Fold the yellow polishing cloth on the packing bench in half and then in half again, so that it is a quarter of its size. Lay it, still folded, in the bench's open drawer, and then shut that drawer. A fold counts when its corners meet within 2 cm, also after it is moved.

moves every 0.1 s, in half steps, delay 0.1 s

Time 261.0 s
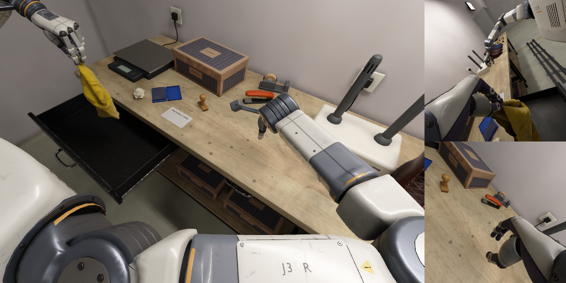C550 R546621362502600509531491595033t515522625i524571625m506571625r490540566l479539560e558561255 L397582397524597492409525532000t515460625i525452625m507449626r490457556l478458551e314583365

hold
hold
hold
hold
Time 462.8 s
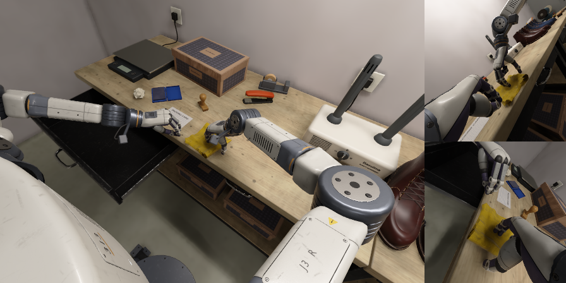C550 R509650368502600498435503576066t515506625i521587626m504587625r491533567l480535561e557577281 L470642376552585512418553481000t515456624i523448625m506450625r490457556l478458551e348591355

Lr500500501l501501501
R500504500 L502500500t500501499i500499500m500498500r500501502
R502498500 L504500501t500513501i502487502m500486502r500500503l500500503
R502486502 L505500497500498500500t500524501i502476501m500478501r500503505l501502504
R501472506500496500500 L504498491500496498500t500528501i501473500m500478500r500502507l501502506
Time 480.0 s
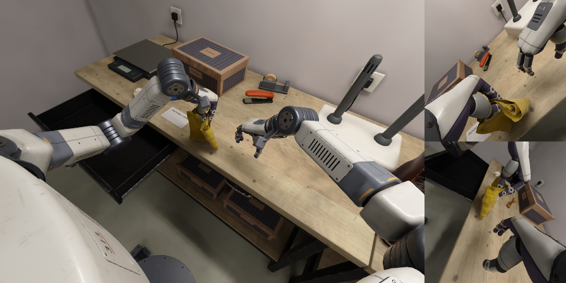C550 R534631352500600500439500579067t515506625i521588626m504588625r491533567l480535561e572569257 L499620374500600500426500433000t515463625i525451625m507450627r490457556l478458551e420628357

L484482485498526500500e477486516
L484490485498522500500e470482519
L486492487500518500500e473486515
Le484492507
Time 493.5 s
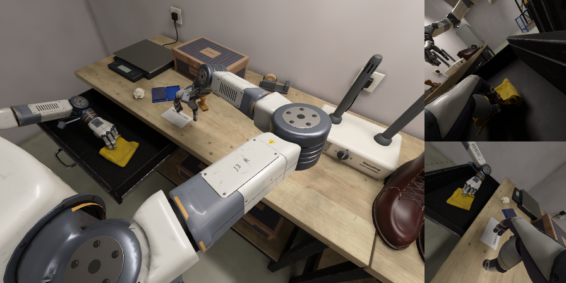C550 R480631391500600500421500561067t515506625i521588626m504588625r491533567l480535561e541569309 L390684391531593480423537552000t515463625i525452625m507450627r490457556l478458551e319615355

hold
hold
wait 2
L495506505493500493500
L488510510489502484500
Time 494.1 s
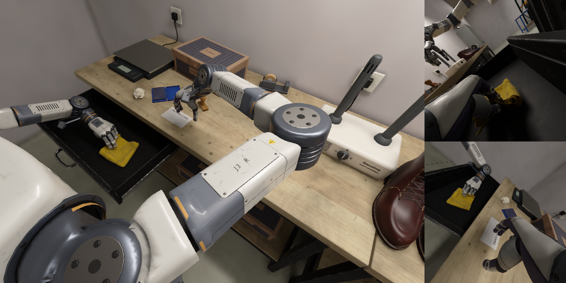C550 R480631391500600500421500561067t515506625i521588626m504588625r491533567l480535561e541569309 L390684391531593480423537552000t515463625i525452625m507450627r490457556l478458551e319615355

L485514516485502479500
L485514516485502481500
L487514516485502481500
L488512512487502483500
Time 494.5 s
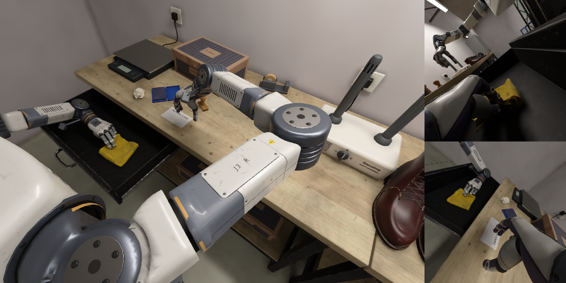C550 R480631391500600500421500561067t515506625i521588626m504588625r491533567l480535561e541569309 L388686393542586470430552549000t515463625i525452625m507450627r490457556l478458551e325620357

L493508507492502488500
hold
hold
hold
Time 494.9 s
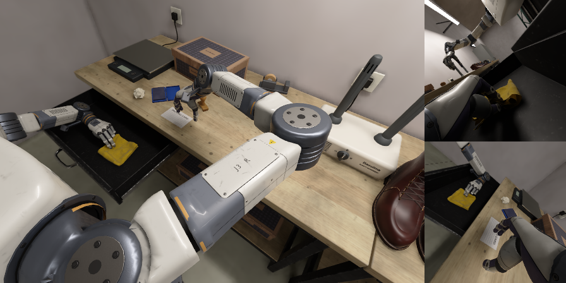C550 R480631391500600500421500561067t515506625i521588626m504588625r491533567l480535561e541569309 L386687395550579465436561546000t515463625i525451625m507450627r490457556l478458551e333624360

L502500498502500502500t501487496i498504499m499506497r500500501l500500501
Lt501498498i500494501m499496498r500501502l501501503
L502498498502498502500t500510499i500484501m499484500r500501505l501502507
L502496500t500514499i500481500m499481500r500502505l500501505
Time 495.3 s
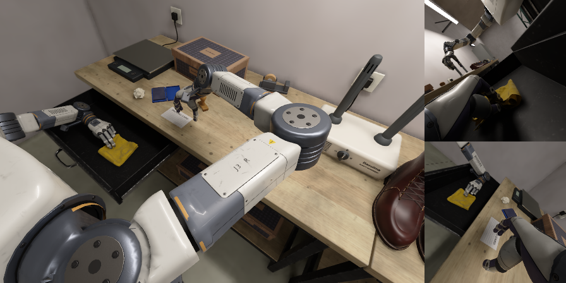C550 R480631391500600500421500561067t515506625i521588626m504588625r491533567l480535561e541569309 L386687394549580465435560546000t515462625i524450626m507449626r490457557l478459552e332623359

L500494500t500513500i500485500m500485500l500501502
L498496502t500510500i499492499m500494499r500500502l500500502
L493498503t500508501r500500502
L491498504t500507501r500500502
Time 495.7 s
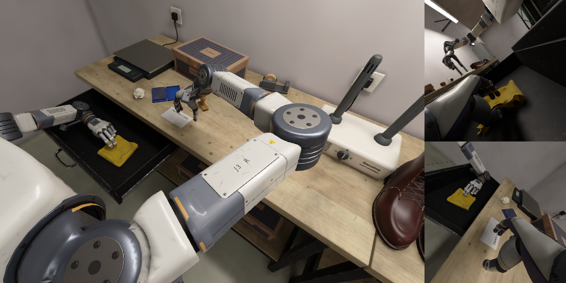C550 R480631391500600500421500561067t515506625i521588626m504588625r491533567l480535561e541569309 L387686394549580466434559546028t515473624i524431626m506430625r490459562l478461557e331623359

L491498506t500507501r500500502l501500501
L488498508r500500502
L486498512
L483500513r500501501l500501501
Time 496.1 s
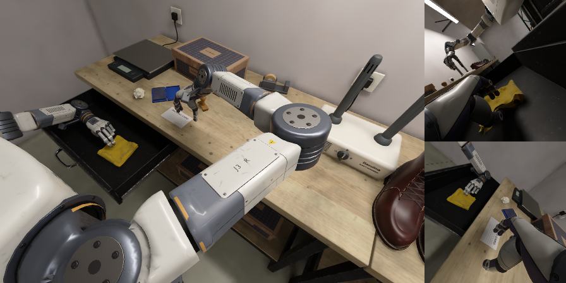C550 R480631391500600500421500561067t515506625i521588626m504588625r491533567l480535561e541569309 L385685396549580466434559546032t515477624i523430625m506430625r490459565l479460559e331622359

L484500511r500501501
L484502511
L486500512
L488500510t499502501
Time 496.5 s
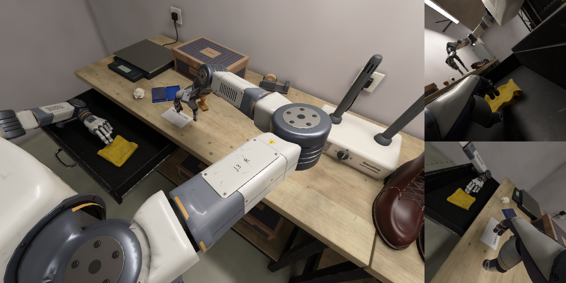C550 R480631391500600500421500561067t515506625i521588626m504588625r491533567l480535561e541569309 L381685398549580466434559546033t515478624i523430625m506430625r490460566l479461560e333622361

L493500505
Lt500501500
Lt500501500
hold
L500500500t500500501
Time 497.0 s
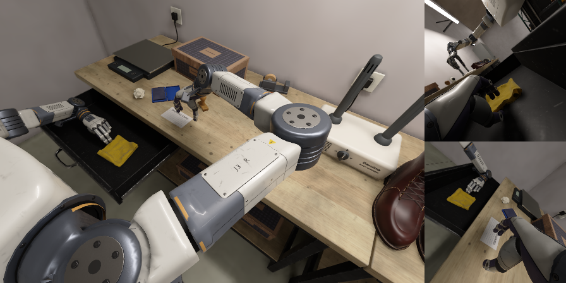C550 R480631391500600500421500561067t515506625i521588626m504588625r491533567l480535561e541569309 L380685399549580466434559546033t515478625i523430625m506430625r490460566l479461560e334622362

L502490502500502500500
L505470507500504500500t500499500
L520458512500504500500e490480510
L542460514500506500500t500498499
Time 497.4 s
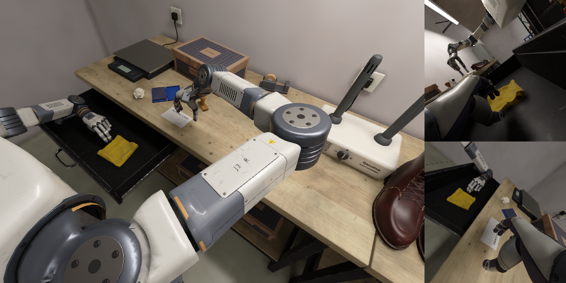C550 R480631391500600500421500561067t515506625i521588626m504588625r491533567l480535561e541569309 L380681400548580465435559547033t515478625i523430625m506430625r490460566l479461560e333621362

L563472513500506500500
L577486514500506500500
L571498511500506502500
L562502507
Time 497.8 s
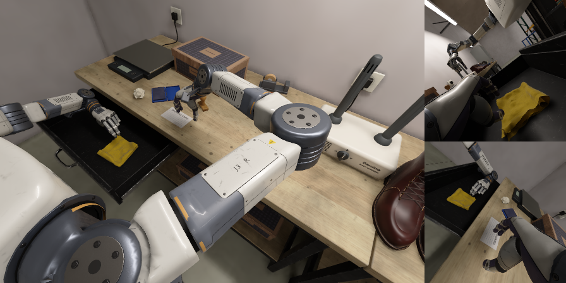C550 R480631391500600500421500561067t515506625i521588626m504588625r491533567l480535561e541569309 L394676403546581463437559550031t515476624i523430625m506430625r490460566l479461560e337619366

L540500505500502500500
L516500503
hold
hold
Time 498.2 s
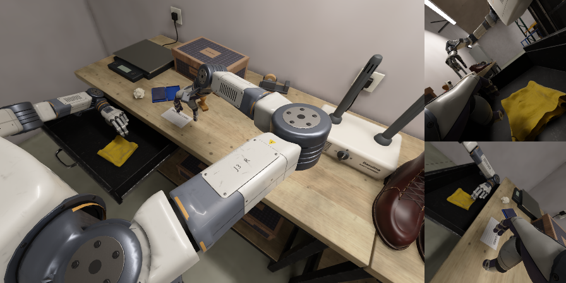C550 R480631391500600500421500561067t515506625i521588626m504588625r491533567l480535561e541569309 L400677404545581462437559551031t515476624i523430625m506430625r490460566l479461560e344620368

L500500500
L500500500502502500500
L500500500507506505500
L498502500514510511500
L498502500520514516500
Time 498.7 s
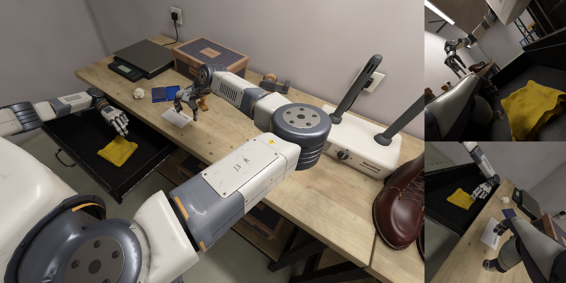C550 R480631391500600500421500561067t515506625i521588626m504588625r491533567l480535561e541569309 L400677404543582463438557553031t515476624i523430625m506430625r490460566l479461560e344620368

L496502499523516520500
L496500499525516521500
L496502499527516521500e476474508
L498502500527518521500
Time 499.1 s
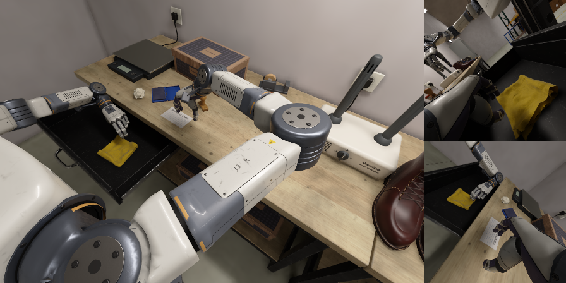C550 R480631391500600500421500561067t515506625i521588626m504588625r491533567l480535561e541569309 L399678404528592473438539568031t515476624i523430625m506430625r490460566l479461560e340616369

L498502500525518521500
L498502500525518521500
L496504499525516521500
L496504497521514518500
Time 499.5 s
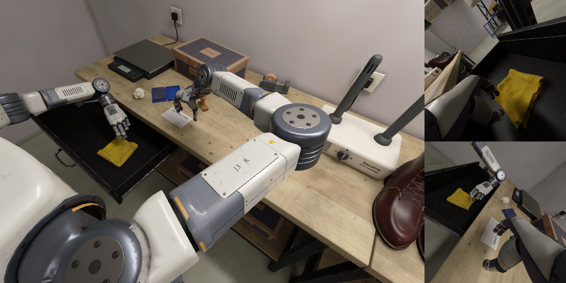C550 R480631391500600500421500561067t515506625i521588626m504588625r491533567l480535561e541569309 L398678405511599489443516581031t515476624i523430625m506430625r490460566l479461560e337612370

L498502498516512515500
L498502500509506508500
L500500500504502503500
hold
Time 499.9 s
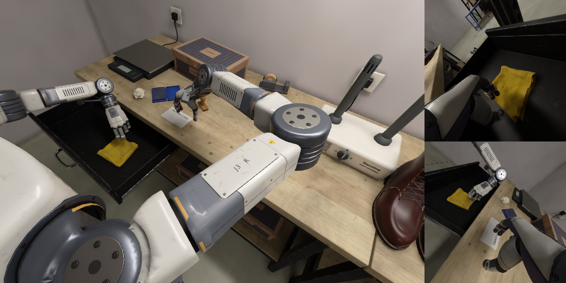C550 R480631391500600500421500561067t515506625i521588626m504588625r491533567l480535561e541569309 L397679405500600500449500586031t515476624i523430625m506430625r490460566l479461560e336610371

hold
L502502498500494500500t500495500i500504500m500505500
L505506495502488502500i500509500
L505510493504484503500i500506500m500505500
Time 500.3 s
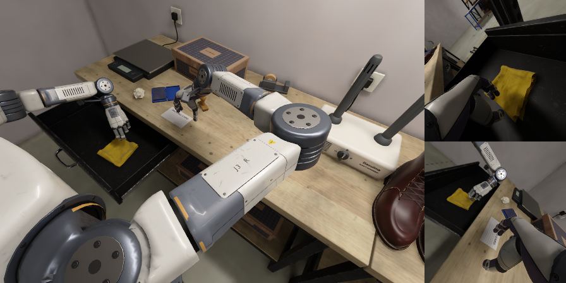C550 R480631391500600500421500561067t515506625i521588626m504588625r491533567l480535561e541569309 L397679405500600501448499585029t515475624i523431625m506431625r490460566l479461560e336610371

L505510493504482503500t500496500i500504500m500505500
L505508493504482503500t500496500i500502500
L505508493504482503500t500493498i500503499m500503498r500500499l500499499
L506510491504482503500t500498500i500501500m500501500r499500500l500499500
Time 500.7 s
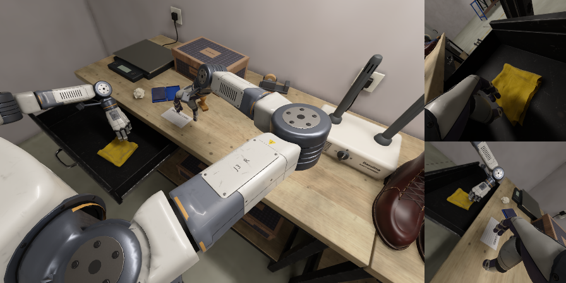C550 R480631391500600500421500561067t515506625i521588626m504588625r491533567l480535561e541569309 L398681403497600503438496578016t515469624i524438625m506438625r490460566l479461560e333610369

L505510493504482503500t501491497i499503499m500504498r500500499l500500499
L507508493504482503500t502483494i499508498m499509497r500500497l501500497
L505506495504486503500t500499500i500501500m500501500r500499500l501500500
L503504496502492500500t500497499i500502500m500501500r500499499l500500499
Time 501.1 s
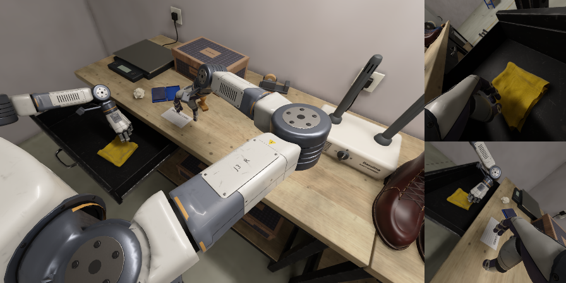C550 R480631391500600500421500561067t515506625i521588626m504588625r491533567l480535561e541569309 L399683402494600505428493569000t516458621i523442624m506443623r490460564l479461558e330611367

Lt499512504i501495502m501494503r500500502l500500502
Lt499509503
hold
Li500499500m500499500
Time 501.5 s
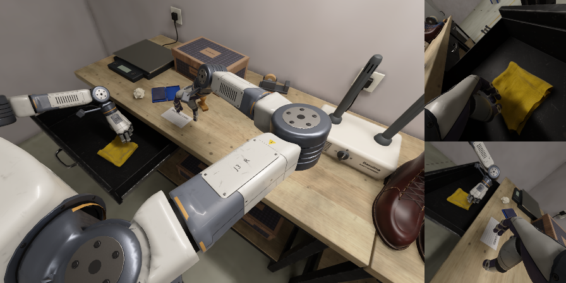C550 R480631391500600500421500561067t515506625i521588626m504588625r491533567l480535561e541569309 L400684401494600506426492567010t515465624i524440625m507440625r490460565l479461559e329611366

L500504500
L500512502
L500516502500500502500
L500516500
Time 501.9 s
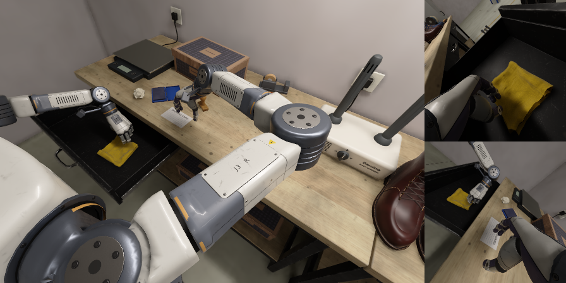C550 R480631391500600500421500561067t515506625i521588626m504588625r491533567l480535561e541569309 L400685402494600506426492567013t515467625i524439625m507439625r490460566l479461560e330611366

L502516500
L502514500
L500510500
L498508500
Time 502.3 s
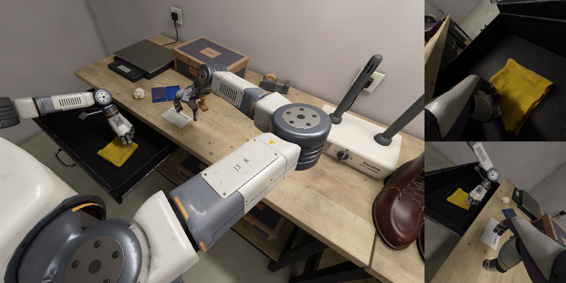C550 R480631391500600500421500561067t515506625i521588626m504588625r491533567l480535561e541569309 L400688402493600505426491567013t515467625i524439625m507439625r490460566l479461560e331613366

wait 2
Lm500499501
hold
Lm500498501
Lt500506500i500494501m500492501
L496506501500500498500t500518500i500479500m499478501
L495506503499500496500t500528500i500463499m499467500
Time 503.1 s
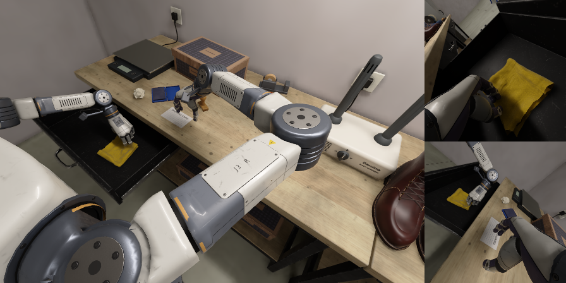C550 R480631391500600500421500561067t515506625i521588626m504588625r491533567l480535561e541569309 L400688402494600505426492567015t515469625i523439625m506439625r490460566l479461560e331613366

L493506505496500497500t500524500i499462497m499463498
L493508505496500497500i499471495m499470496e502498502
L495508503i499485496m499481497
L493506505498500500500i501506502m500492499
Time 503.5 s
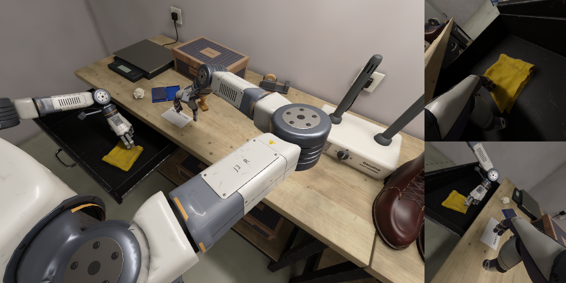C550 R480631391500600500421500561067t515506625i521588626m504588625r491533567l480535561e541569309 L399688403497600504426495567083t515497625i523397623m505399623r490460566l479461560e331613366

L493504505498500500500i501514504m500500501
L493502503498500498500i501513503m501505502
L493502505i500509502m501508503
L493504507i500507501m501509502
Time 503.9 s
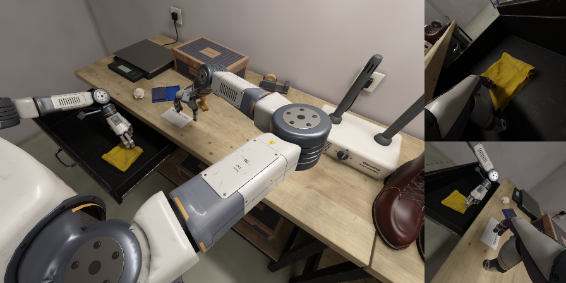C550 R480631391500600500421500561067t515506625i521588626m504588625r491533567l480535561e541569309 L398689403499600502426498567085t515498625i523403625m505394622r490460566l479461560e331613366

L493504505i500506501m500509502
L493504505m500510501
L493506505500500502500m500509501
L493506507m500508501
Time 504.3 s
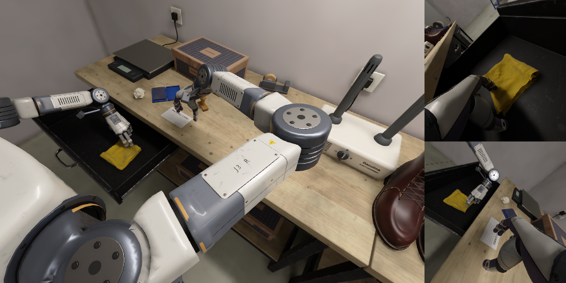C550 R480631391500600500421500561067t515506625i521588626m504588625r491533567l480535561e541569309 L397688404499600502426498567077t515498625i523410626m506403624r490460566l479461560e331613366

L493506507i501501500
L491506504i501500500m500505501
L491506504
L491506504i500498500
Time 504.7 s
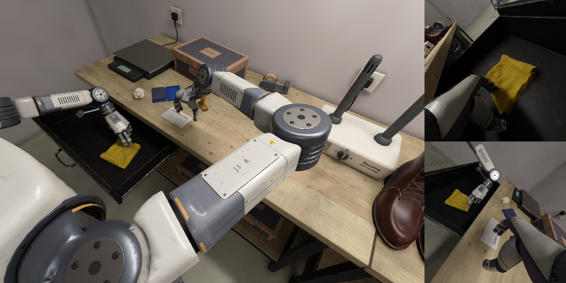C550 R480631391500600500421500561067t515506625i521588626m504588625r491533567l480535561e541569309 L396688405499600501426499567073t515498625i524411626m506409625r490460566l479461560e331613367

L493506505i500498499m501503501
L493506507500500500500i500498499m501502501
L491506506i500498500
L491506504
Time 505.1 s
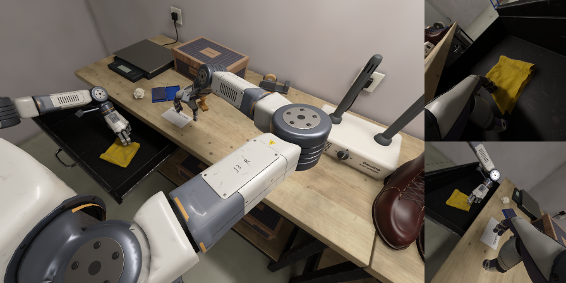C550 R480631391500600500421500561067t515506625i521588626m504588625r491533567l480535561e541569309 L395688406500600501426499567074t515498625i524410625m507410625r490460566l479461560e331613367

L493506505m500501500
hold
L495506503
Lm499501501
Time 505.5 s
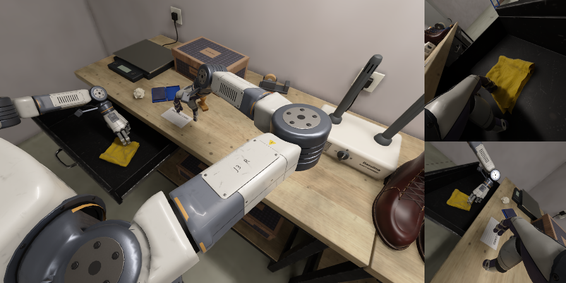C550 R480631391500600500421500561067t515506625i521588626m504588625r491533567l480535561e541569309 L394688407500600501426500567075t515498625i524408626m507409625r490460566l479461560e331613367

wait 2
L498498502499500504500
L498488502m499501500
L500476500494502497500
L500466498490500488500m500499500
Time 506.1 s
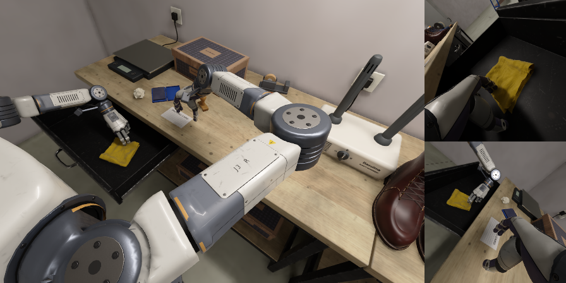C550 R480631391500600500421500561067t515506625i521588626m504588625r491533567l480535561e541569309 L394687407499600500426499567075t515498625i524408626m506410626r490460566l479461560e331612367

L504464491485500483500m501499500
L505468483483500481500
L508478479481500480500
L508488479483500483500
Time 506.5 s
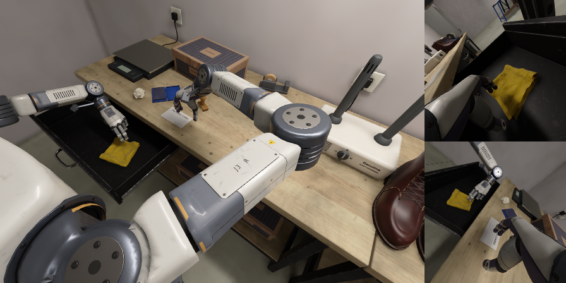C550 R480631391500600500421500561067t515506625i521588626m504588625r491533567l480535561e541569309 L395680405510599491427514567075t515498625i524408626m506409626r490460566l479461560e330612366

L507496481488500488500
L507498483
L504500491498500498500
hold
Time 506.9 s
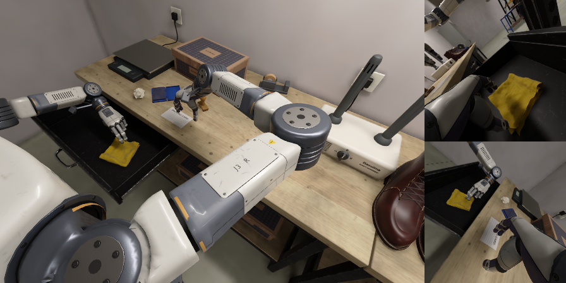C550 R480631391500600500421500561067t515506625i521588626m504588625r491533567l480535561e541569309 L396678400519597482429526565075t515498625i524408626m507409626r490460566l479461560e329614365

hold
hold
L502506498
L503510496
L502514498
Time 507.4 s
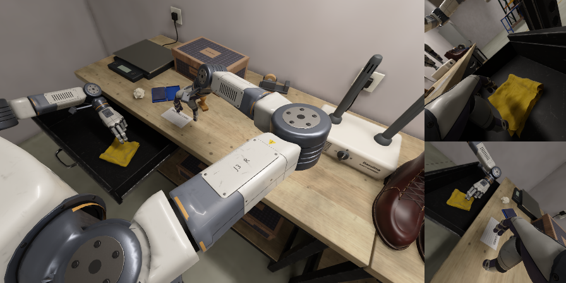C550 R480631391500600500421500561067t515506625i521588626m504588625r491533567l480535561e541569309 L397679400519596482429526565075t515498625i524408626m507409626r490460566l479461560e329614365

L502514500
L500514502
L495512503e505498505
L495510505
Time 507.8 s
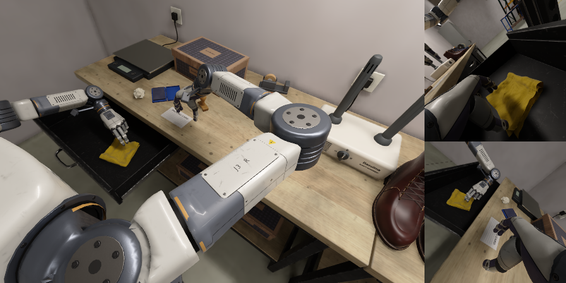C550 R480631391500600500421500561067t515506625i521588626m504588625r491533567l480535561e541569309 L397682400519596482429526565075t515498625i524408626m507409626r490460566l479461560e331615365

L495510507
L495512505
L495510505
L497510504
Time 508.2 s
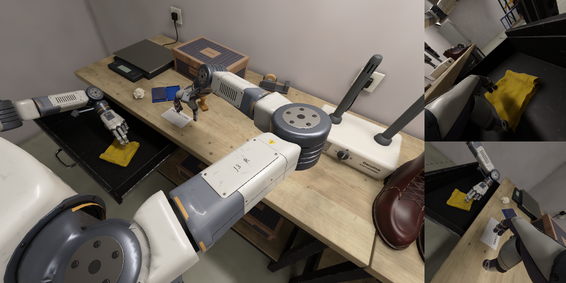C550 R480631391500600500421500561067t515506625i521588626m504588625r491533567l480535561e541569309 L396684401519596482429526565075t515498625i524408626m507409626r490460566l479461560e332615365

L497508504
L498508502
L500506502
L500504500
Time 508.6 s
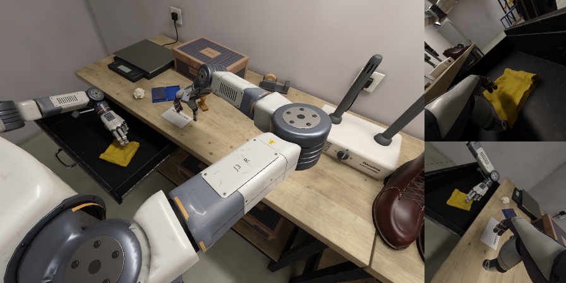C550 R480631391500600500421500561067t515506625i521588626m504588625r491533567l480535561e541569309 L395686402519596482429526565075t515498625i524408626m507409626r490460566l479461560e333616366

hold
hold
L500498500
L500492500t499500499
L500484500
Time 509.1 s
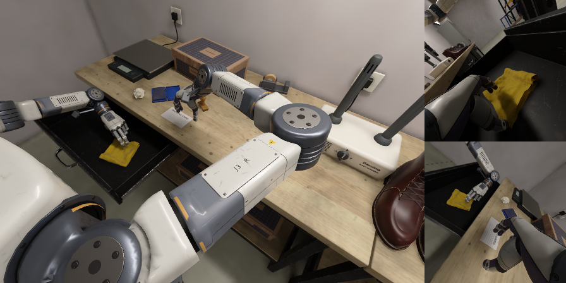C550 R480631391500600500421500561067t515506625i521588626m504588625r491533567l480535561e541569309 L395685402519597482429526565075t515498625i524408626m507409626r490460566l479461560e333616366

L500478500
L502474500
L504472499
L508478499t500500501
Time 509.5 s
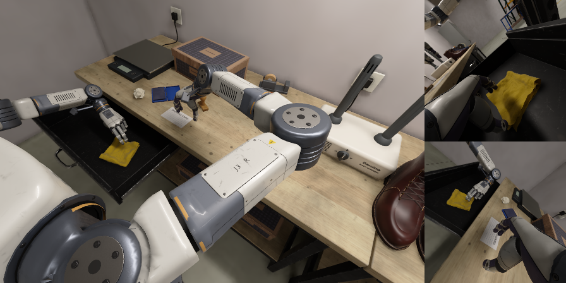C550 R480631391500600500421500561067t515506625i521588626m504588625r491533567l480535561e541569309 L396681402519597482429526565075t515498624i524408626m507409626r490460566l479461560e331614365

L510484500
hold
L502496500
hold
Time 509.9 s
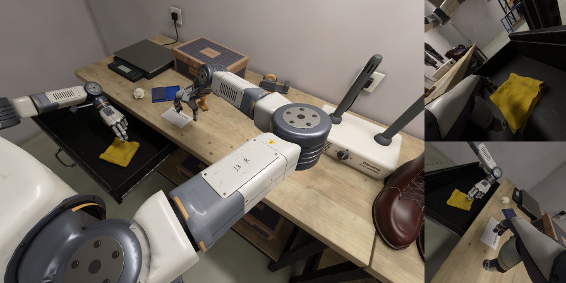C550 R480631391500600500421500561067t515506625i521588626m504588625r491533567l480535561e541569309 L397678402519596482429526565075t514498625i524408626m507409626r490460566l479461560e331613366

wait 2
L500500498500508500500
L503500496500516500500
L503500494502526500500
L503500492502532502500
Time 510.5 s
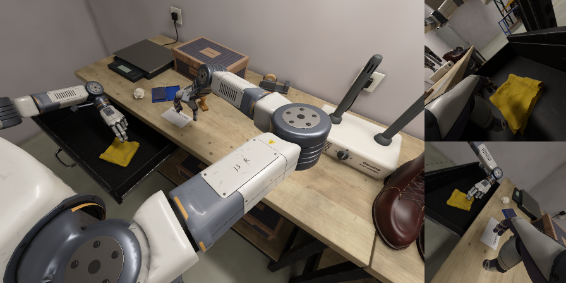C550 R480631391500600500421500561067t515506625i521588626m504588625r491533567l480535561e541569309 L397678401518596481432526569075t514498625i524408626m507409626r490460566l479461560e332614367

L504500491502534502500
L503498492502532500500
L501500492502534500500e529492517
L501500492502534502500
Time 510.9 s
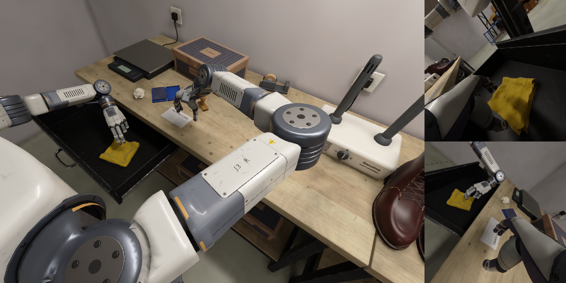C550 R480631391500600500421500561067t515506625i521588626m504588625r491533567l480535561e541569309 L398678400513597479450525583075t514498625i524408626m507409626r490460566l479461560e339614370

L501500492504534503500
L503500492504534501500
L503498492502532500500
L504500491502532502500
